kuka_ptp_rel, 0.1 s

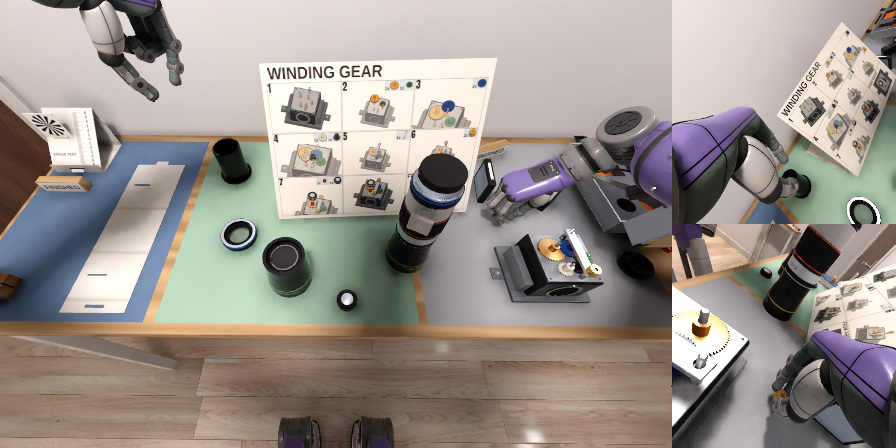R joints 85 58 -84 61 125 -72 -102, 476 -357 34, 0 -1 -100, -1 100 -1, 8, tips 14 33 124, 23 54 125, 6 57 125, -10 41 59. L joints 124 69 -86 115 90 -67 19, 481 220 323, 0 0 -100, -87 50 0, 11, tips 15 -28 124, 15 -65 126, 6 -44 74, -10 -40 66. Torso joints 468. Base. Head 0 57. Camera 139 0 523, 54 0 -84, 0 -100 0

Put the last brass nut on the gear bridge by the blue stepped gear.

R: PTP_REL {A1 3.96, A2 -0.14, A3 -1.38, A4 -0.11, A5 -0.65, A6 -6.61, A7 -3.92}
R: GRIP(0.0)
L: PTP_REL {A1 -0.04, A2 -0.03, A3 -0.03, A4 -0.06, A5 -0.01, A6 0.03, A7 -0.03}
L: GRIP(11.6)
